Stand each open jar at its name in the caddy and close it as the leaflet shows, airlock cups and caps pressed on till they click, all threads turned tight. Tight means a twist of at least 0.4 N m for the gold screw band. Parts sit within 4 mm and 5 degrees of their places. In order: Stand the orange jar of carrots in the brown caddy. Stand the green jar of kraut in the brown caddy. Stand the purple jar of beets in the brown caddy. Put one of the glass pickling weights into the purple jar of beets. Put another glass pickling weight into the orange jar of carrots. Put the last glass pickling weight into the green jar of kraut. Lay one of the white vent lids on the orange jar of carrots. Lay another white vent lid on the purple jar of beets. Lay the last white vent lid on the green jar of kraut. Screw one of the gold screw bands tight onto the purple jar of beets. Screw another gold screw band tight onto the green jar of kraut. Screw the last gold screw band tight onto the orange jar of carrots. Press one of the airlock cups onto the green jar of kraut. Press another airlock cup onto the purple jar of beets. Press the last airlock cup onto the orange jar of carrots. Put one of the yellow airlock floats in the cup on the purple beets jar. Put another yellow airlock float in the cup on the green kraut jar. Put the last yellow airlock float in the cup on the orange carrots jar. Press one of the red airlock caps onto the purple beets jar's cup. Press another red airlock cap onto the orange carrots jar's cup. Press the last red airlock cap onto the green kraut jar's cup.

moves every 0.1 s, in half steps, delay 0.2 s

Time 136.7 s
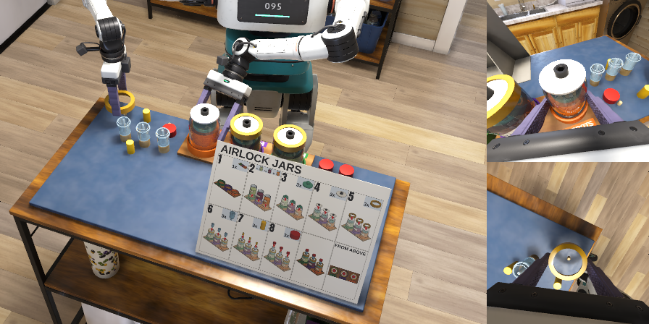C546 R419810603501600500502500600089e394755674 L484811571460564435415500552089e572736584

R584434455500434500500
R591442454500430500500e511426408
R593450454501428498500e524420409
R593454452501426498500
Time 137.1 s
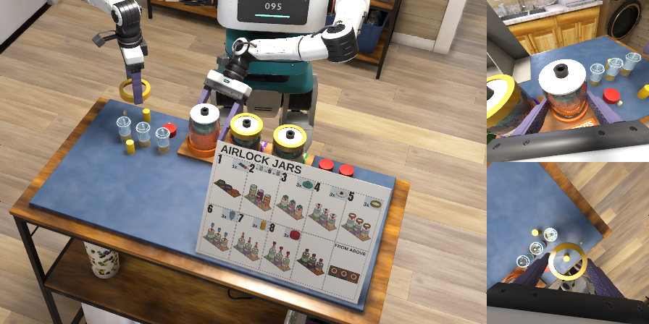C546 R437792594500600500455500589089e394738651 L484811571460564435415500552089e572736584

R596460451499424497500
R598466450498424499500
R599472448498422499500
R599476448499422497500e565460417
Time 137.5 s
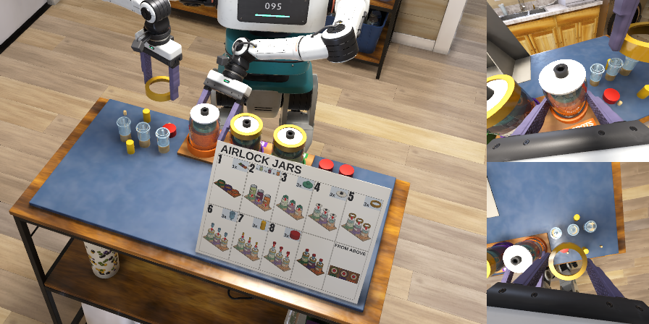C546 R458782584500600500413500550089e404723630 L484811571460564435415500552089e572736584

R591488452499430497500e563470429
R576500459498440499500
R547514474498460499500
R521522488499482497500
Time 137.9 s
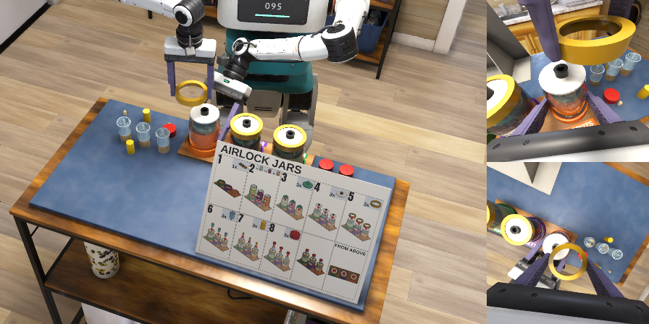C546 R477778574500600501400500501089e415717617 L484811571460564435415500552089e572736584

R506518496
R501510498
hold
hold
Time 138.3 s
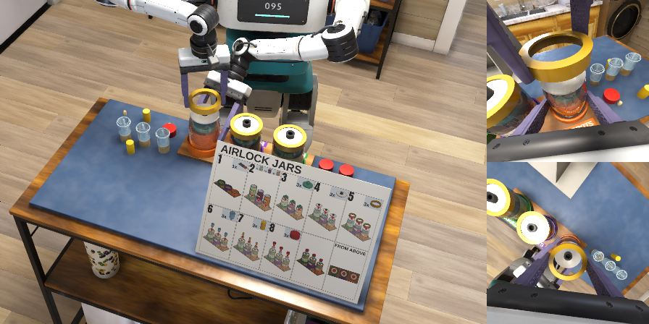C546 R484781571501600500402501482089e420718611 L484811571460564435415500552089e572736584

hold
R500506500499500502500
R500512500
R500526500
R498534499
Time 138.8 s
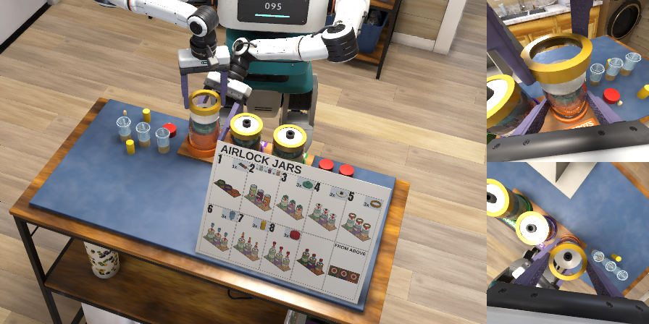C546 R484783571500600500402500482089e420719611 L484811571460564435415500552089e572736584

R498530499
R500522500
R502518501
R500516500
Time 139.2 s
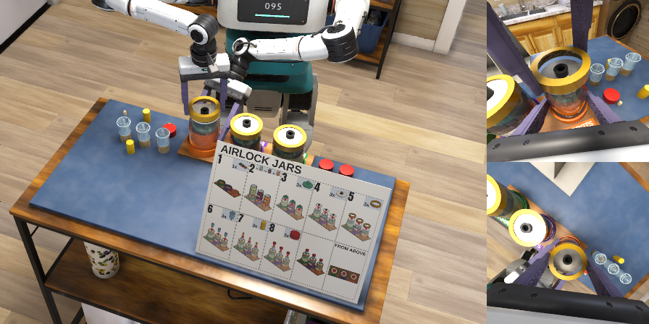C546 R484789571500600500402500482089e419721610 L484811571460564435415500552089e572736584

R500510500
R499504502
hold
R499502502
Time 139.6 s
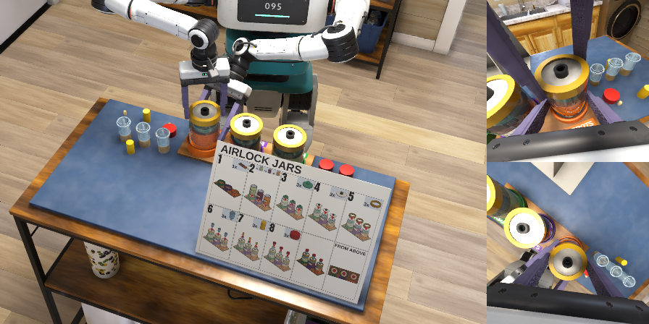C546 R484791571500600499402500482089e419722610 L484811571460564435415500552090e572736584

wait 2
R499502502502524501500e506490500
R499502502502552501500
R499504502502578501500
R499504502502596501500e506484502
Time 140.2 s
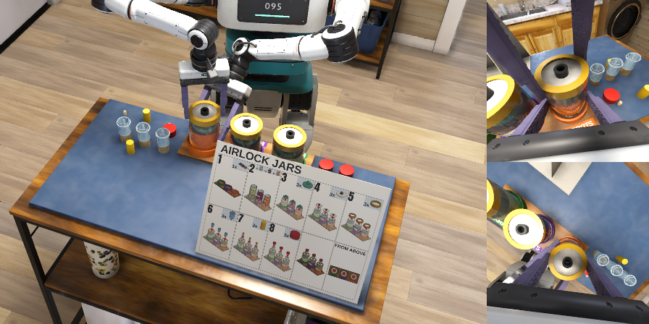C546 R484791571500600499400500495089e419721610 L484811571460564435415500552089e572736584

R499504502500602500500
R499504502500602500500
R499504502500604500500
R499504502500604500500e507482505
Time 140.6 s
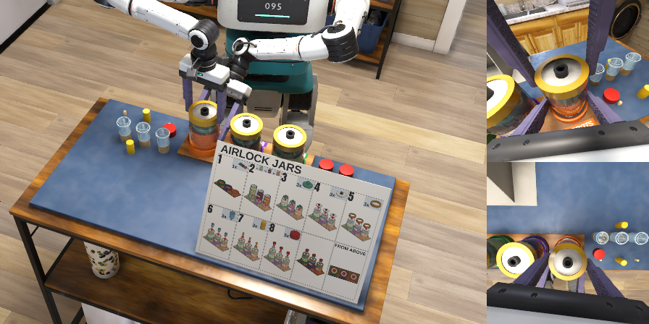C546 R484792571500600499422500562089e420718611 L484811571460564435415501552089e572736584

R499504502500602500500
R499504502500604500500
R499504502500604500500e507480505
R499504502500602500500
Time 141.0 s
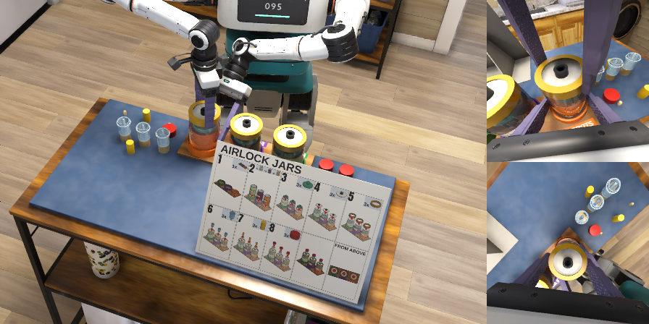C546 R484792571499600500489500599089e422715612 L484811571460564435415501552089e572736584

R499504502500602500500
R499504502500604500500e508480507
R499504502498604499500
R499504502498604499500
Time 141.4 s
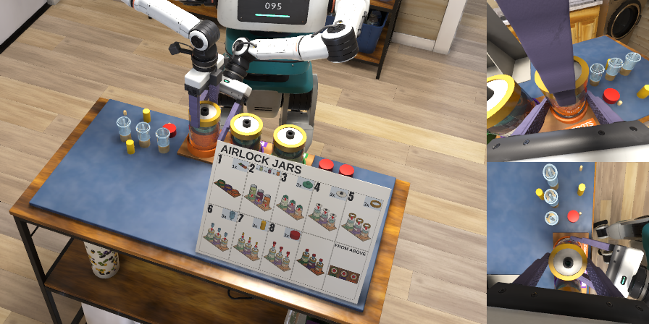C546 R484792571499600500563500578089e424710613 L484811571460564435415501552089e572736584

R499504502500604500500e514476507
R499504502500602500500
R499504502500602500500e504494501
R499504502500604500500e498502499
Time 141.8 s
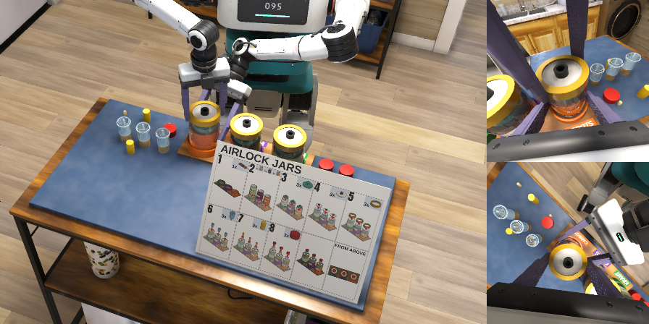C546 R484792571500600500598500519089e425707614 L484811571460564435415501552089e572736584

R499504502500604500500e497506497
R499504502500604500500
R499504502500604500500e500502500
R499504502500602500500
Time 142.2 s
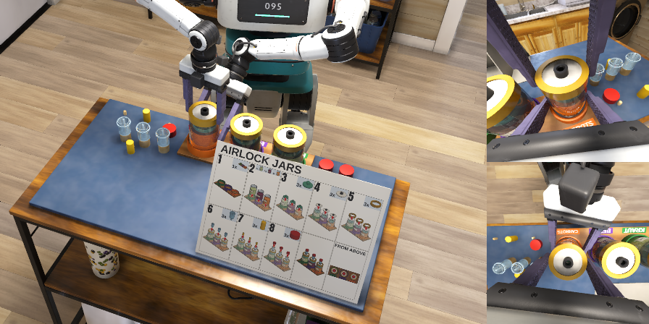C546 R484792571500600500582500443089e426706614 L484811571460564435415500553089e572736584

R499504502500602500500
R499504502499600502500
R499504502500578500500
R499504502500550500510
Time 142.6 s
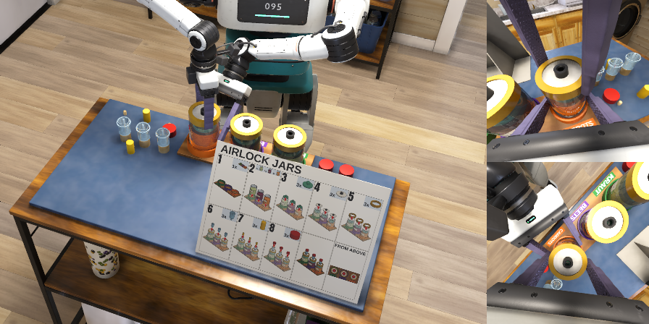C546 R484792571500600500508500400089e427703615 L484811571460564435415500553089e572736584

R499504502500524500508
hold
hold
R500504500499500502500
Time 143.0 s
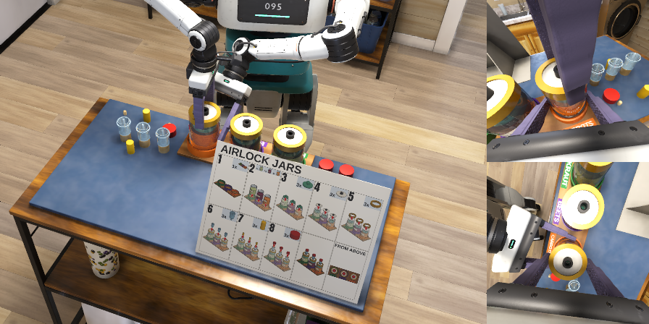C546 R484792571500600500475500403089e428702616 L484811571460564435415501553089e572736584

hold
R501498498500496500500
R500498500500474500500
R500500500500448500500
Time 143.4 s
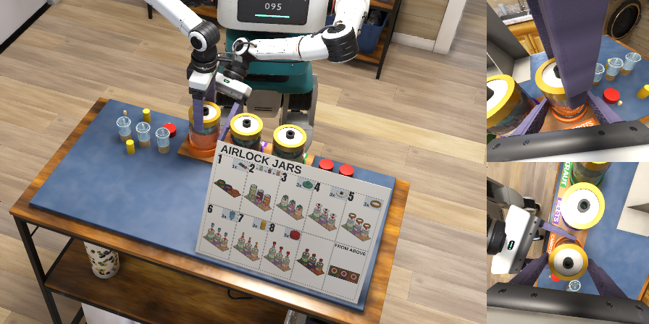C546 R484793571499600500476500403097e429702616 L484811571460564435415500552089e572736584

R502500501500424500500
R500500500500408500500
R500500500500402500500
R500502500500400500500
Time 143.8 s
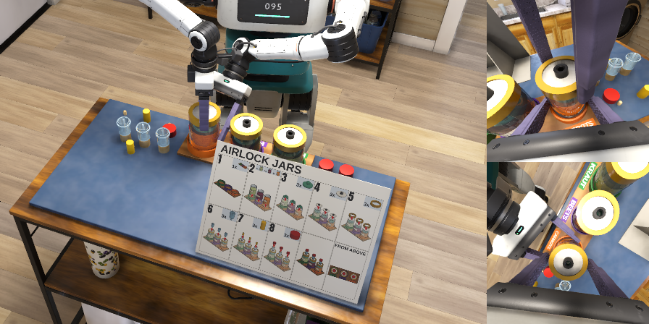C546 R484793571499600500512500401097e427704615 L484811571460564435415500552089e572736584

R500502500500398500500e492518493
R500500500502398501500
R501498498500398500500
R500500500500400500500
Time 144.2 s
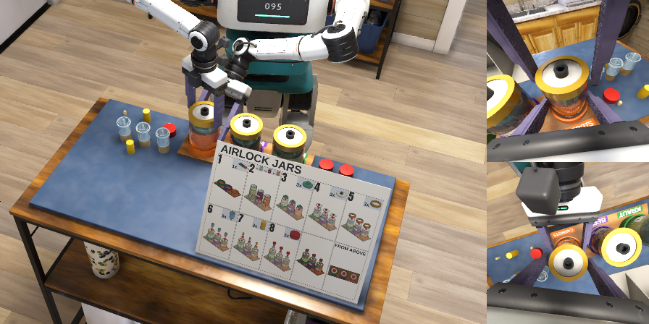C546 R484793571499600500584500445097e423710613 L484811571460564435415500552089e572736584

R500502500500400500500e493516495
R500502500502400501500
R500500500502398501500
R500500500500398500500
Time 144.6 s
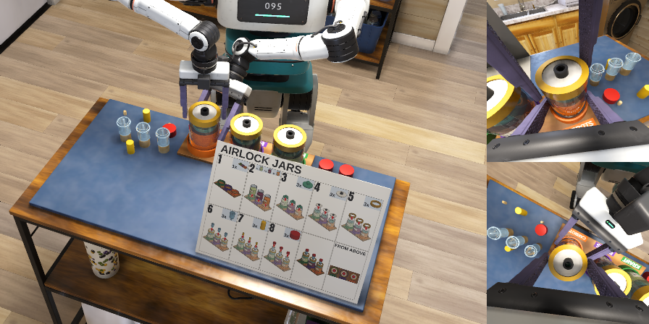C546 R484793571499600500600501510097e422714612 L484811571460564435415500552089e572736584

R500500500500400500500e494514498
R500500500500400500500
R501500498500398500500
R500500500502398501500e497512497
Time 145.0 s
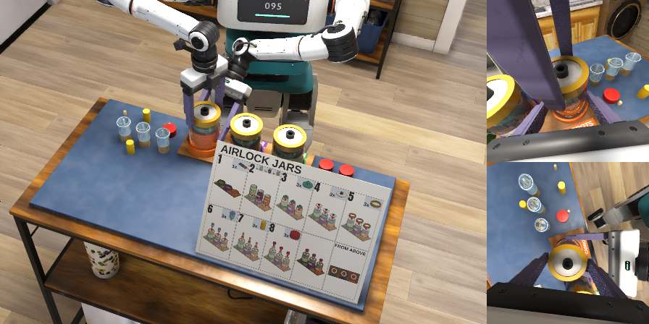C546 R484793571499600500556501583097e420719611 L484811571460564435415500552089e572736584

R500500500502400501500
R500500500500400500500
R500500500500398500500e497510497
R500500500502398501500
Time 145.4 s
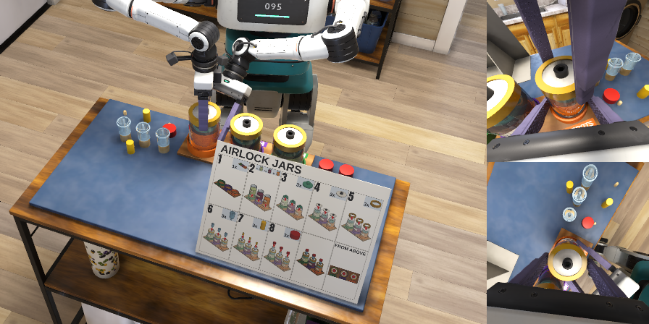C546 R484793571500600500482500598097e419722610 L484811571460564435415500552089e572736584

R502502501502400501500
R500502500500400500500
R498500499500398500500e498508499
R500500500500402500500
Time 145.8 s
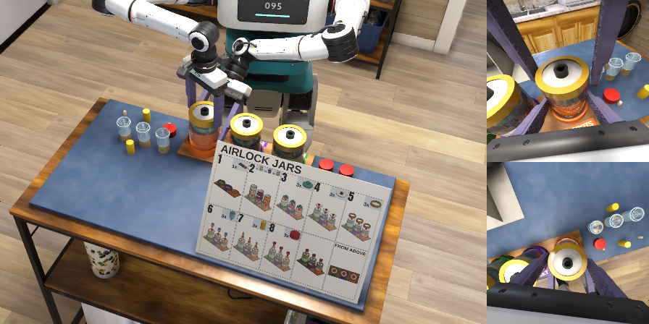C546 R484793571500600500418500557097e419725609 L484811571460564435415500552089e572736584

R502500501500426500500
R500500500500452500500
R500500500500476500500
hold
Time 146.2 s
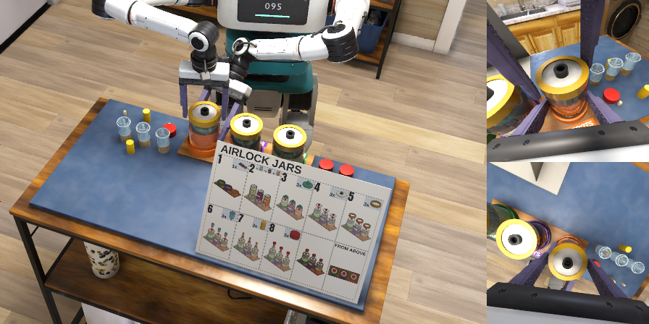C546 R484793571500600500400500501097e419726609 L484811571460564435415500552089e572736584

hold
R500500500499500502479
hold
R500500500500500500500
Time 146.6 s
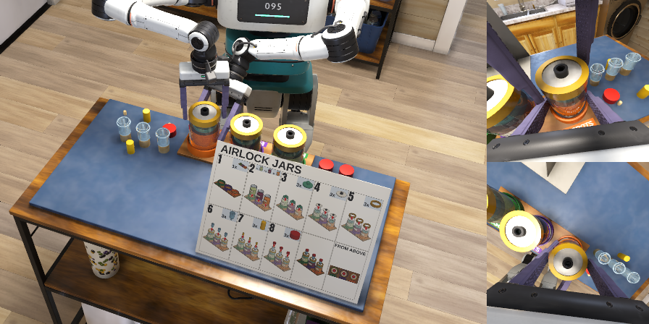C546 R484793571500600500401500490097e419727609 L484811571460564435415500552089e572736584

hold
hold
hold
R500500500501526498500
R500500500500554500500
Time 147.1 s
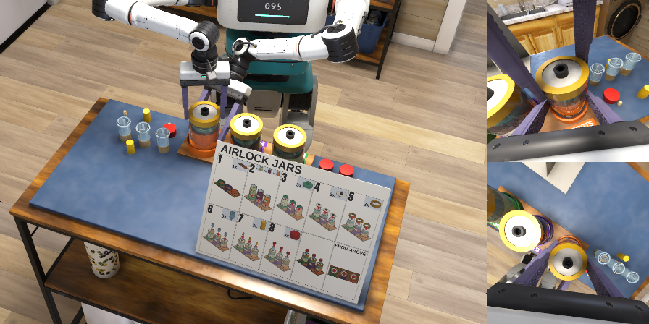C546 R484793571499600500401499490089e419727608 L484811571460564435415500552089e572736584

R500500500500578500500e503486503
R500500500501598498500
R500500500500606500500
R498500499498606499500e500484506
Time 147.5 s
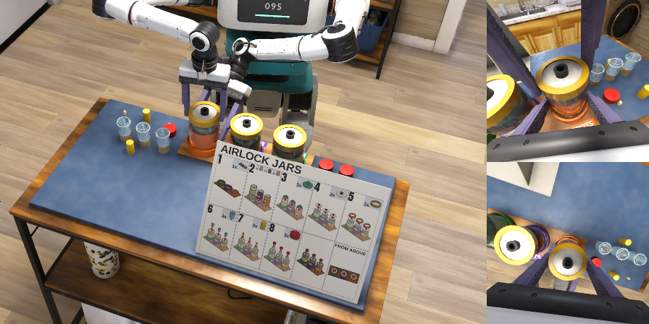C546 R484793571499600500404499526089e419725609 L484811571460564435415501552089e572736584

R498500499498606499500
R498500499498606499500
R498500499498608499500e502486505
R498500499498608499500
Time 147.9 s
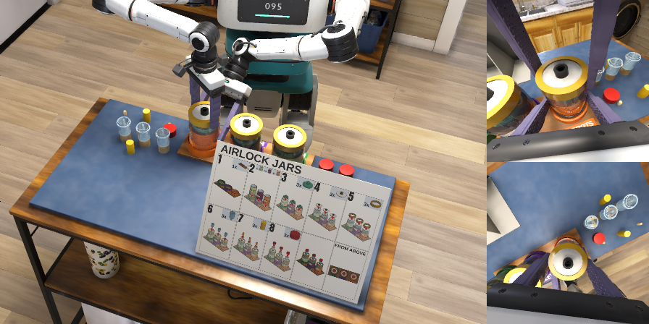C546 R484793571500600500462500593089e420722609 L484811571460564435415501553089e572736584

R497500501497606501500
R497500501499606502500e504480506
R497500501499608502500
R497500501499608502500
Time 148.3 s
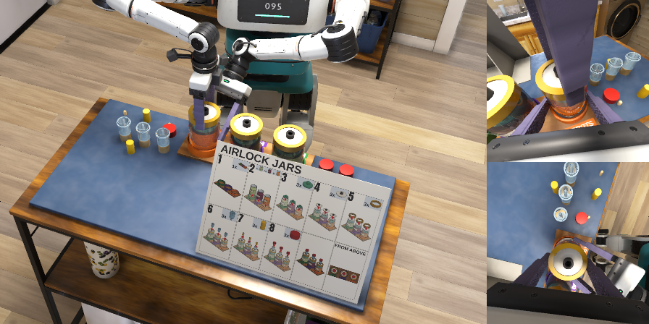C546 R484793571500600500542500591089e421719610 L484811571460564434415501553089e572736584

R499500504499606502500e506480506
R499500504499606502500
R499500504499606502500
R499502504499606502500e511478504
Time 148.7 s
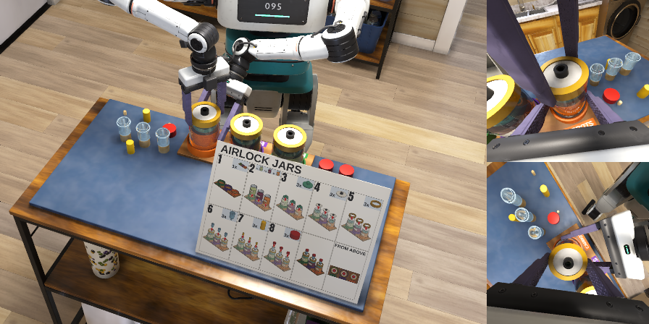C546 R484793570501600500592499540089e421716611 L484811571460564435415501553089e572736584

R499502504499606502500
R499502504501608503500
R499502502501608503500e513476505
R501502504501606503500
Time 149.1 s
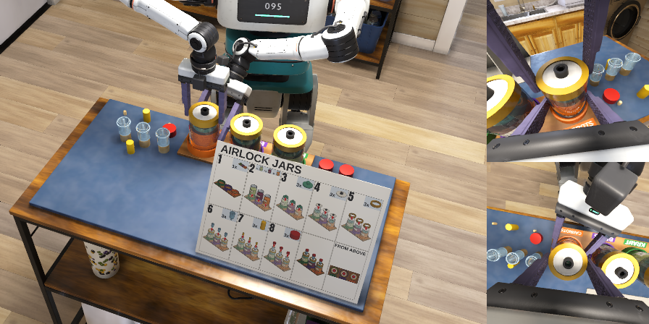C546 R484793570500600499587499451089e423711613 L484811571460564434415500553089e572736584

R501500504501606503500
R501502503502602501500e517474506
R500502500502582501500
R500500500500560500500
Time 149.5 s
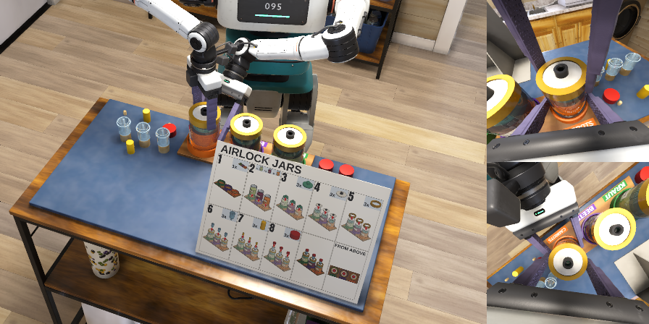C546 R484794571500600499535499406089e425707614 L484811571459564435415501553090e572736584

R497500501500536500500
hold
R500500500500508500500
hold
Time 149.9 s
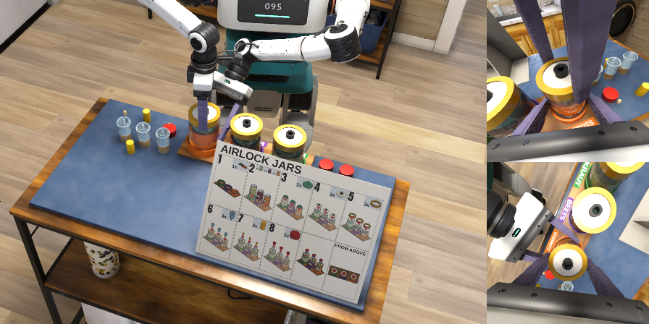C546 R484794571500600500495500400089e427704615 L484811571458564436417500555090e573736584

R500500500500506500510 L501500498500494500514
R500500500500506500508
hold
hold
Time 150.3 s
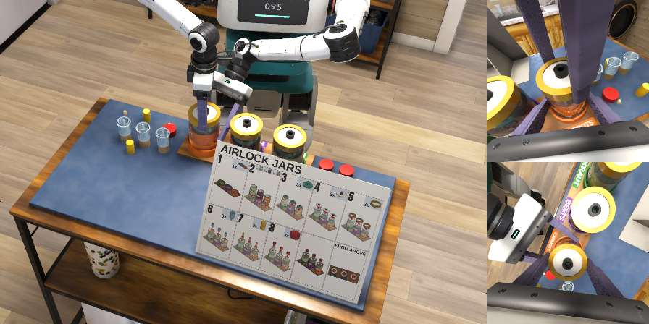C546 R484794571500600500494500400088e427704615 L484811571458564436416500555091e573736584

hold
R500492500
R500482500
R500462500
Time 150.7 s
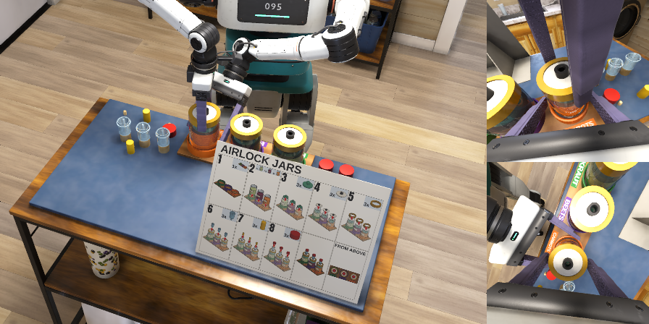C546 R484793571499600500491500400096e427704615 L484811571460564435415500553103e572736584

R497446501 L500498500
R481446500501500498500 L500490500503500499500
R459456496499500496460 L500480500505500498500e506478502
R432482493499498491460 L498458499508500494500e509460505
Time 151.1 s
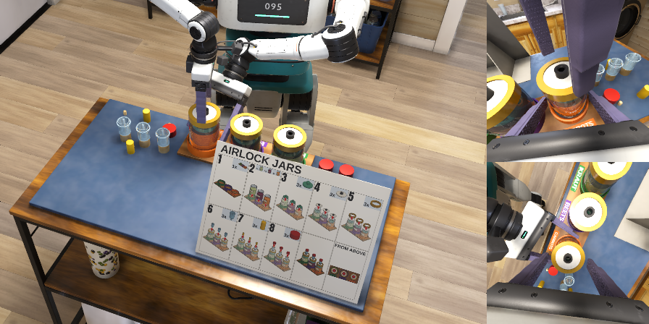C546 R483784571500600500491500400096e427702617 L484810571460565435415500553103e572736584

R414508491500498489460e428556536 L498436499512500491500
R410532491500498489500e425578531 L500422500516500491500
R416550492499498491466e439578529 L500420500516500491500
R436562494499500496500e460560522 L500420500517500489500
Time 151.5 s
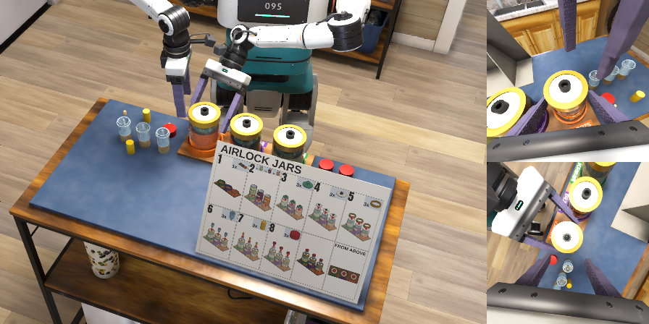C546 R465783569508600499492500400062e411713627 L484797571464573441415500553103e576726585

R456566497501500498500e475548510 L503422497517498489500
R480554497e482542502 L520440486513498494500
R494536498498500499500e492524499 L538462471508496496460
R500518500 L565478453505492498460
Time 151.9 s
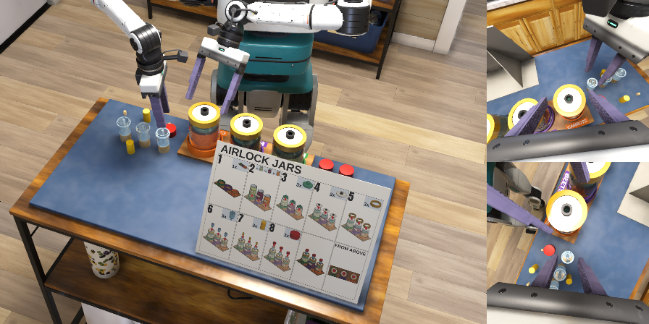C546 R454797568512599500493500400050e404725630 L486781570470581450415500552103e579718587

R500506500 L583488440507490498460
L591498435507490498500
L592502433507490498500
R500500500 L591504435508490496460
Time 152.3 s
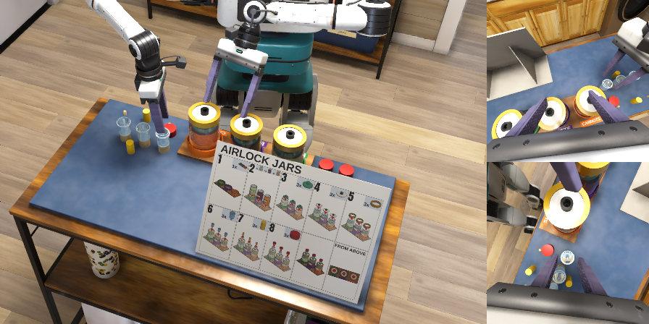C546 R454799568512599499493500400050e403726630 L503777558474584453411499546084e595719586

L591506435508488496473
L591508435508488496500e558510510
L589508434505488498500
R500500500 L589510434505488498500
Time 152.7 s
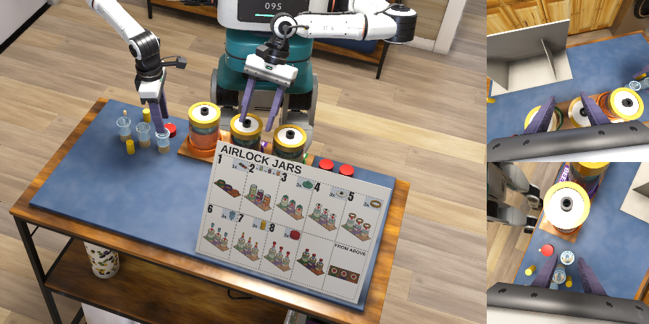C546 R454799568512599499493500400050e403726630 L521779545478587456408498540055e608722586

L591514435505488498500
L591514435506488496500
L591514435506488496500e529514508
L588518436505488498500e526510509
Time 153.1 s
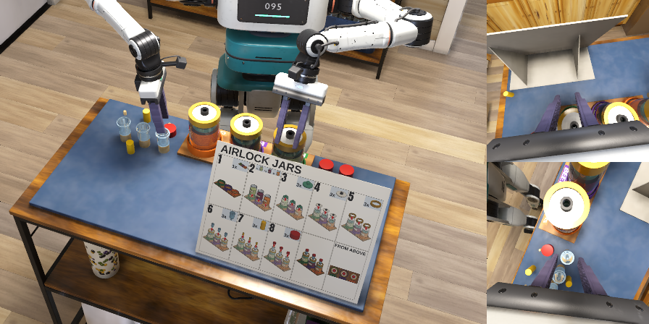C546 R454799568512599499493500400050e403726630 L543781529484590458405498531037e621727590

L588520436505488498500
L588522436505488498500
L588524436505490498500
L588528436503488497500
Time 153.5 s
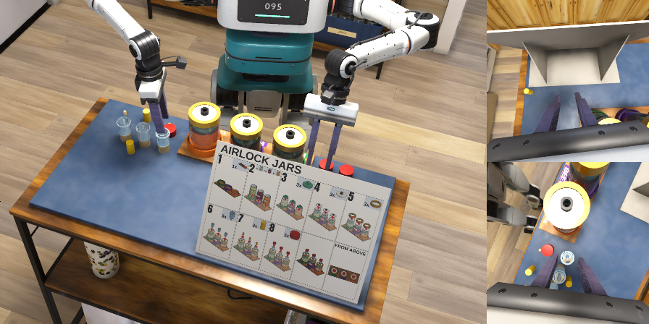C546 R454799568512599499493500400050e403726630 L563786515489592462403498522037e626731591

L586530437503488497500
L583536438503488497500e488516492
L580544441503490497500e479518486
L572554447501490496500
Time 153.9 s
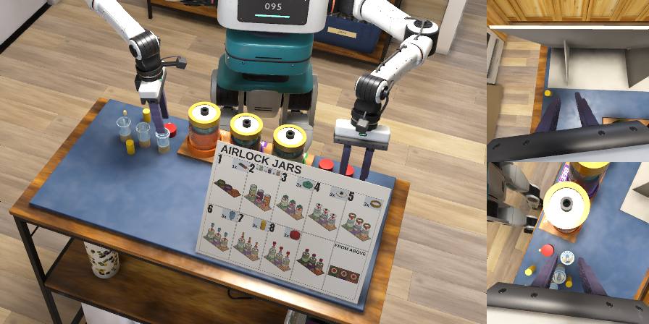C546 R454799568512599499493499400050e403726630 L583793501494593465401499514037e625735589

L558560457501492498500
L535552474501494498500
L513540488
L501524496
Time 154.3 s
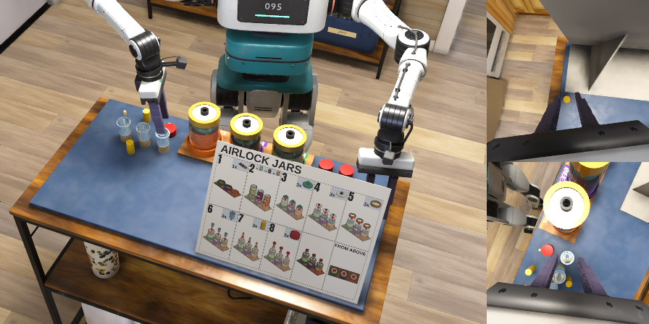C546 R454799568512599499493500400050e403726630 L596805492497594467400500508037e620742586

L498512499498500499500
hold
hold
hold
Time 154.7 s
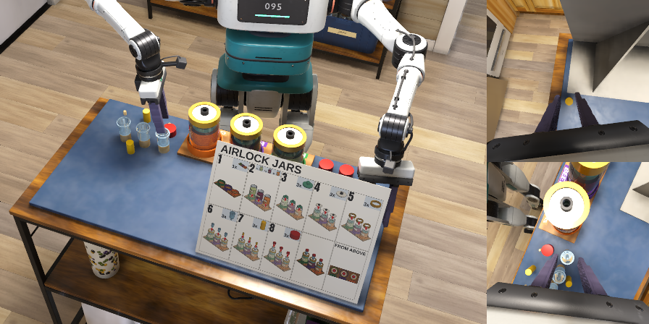C546 R454799568512599499493500400050e403726630 L596809492497594466400500508037e620744586

R500504500
R500510500
R502522501
R502532501
R500530500
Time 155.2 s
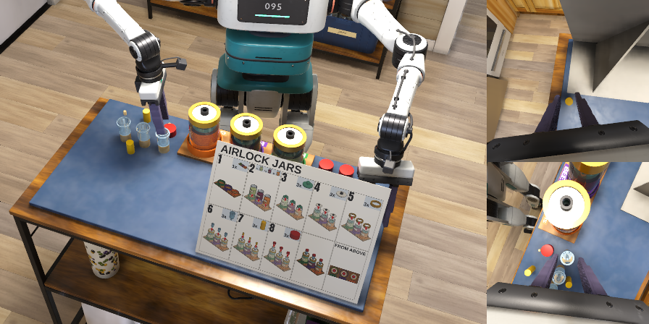C546 R455802568512599499493500400050e403727630 L596808492498594466400500508037e620744586

R500520500
R500510500
R500504500
hold
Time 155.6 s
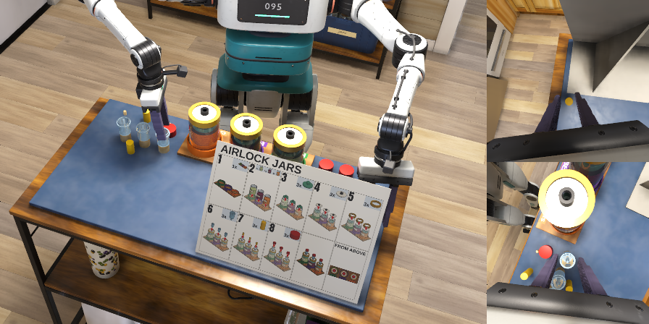C546 R455806568512599499493500400050e403728629 L596808491498594466400500508037e620744586

hold
R500500500501500498470
hold
hold
hold
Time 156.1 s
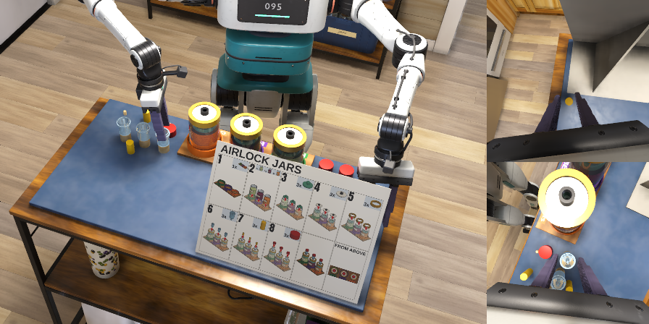C546 R455807568513599499493500400050e403728629 L596808492498594466400500508037e620744586

hold
hold
hold
hold
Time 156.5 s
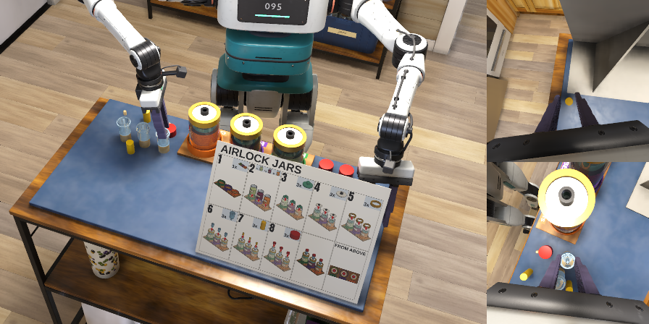C546 R455807568513599499493500400033e403728629 L596808492498594466400500508037e620744586

R500492500
R500482500
R500460500
R503438499
R506420494
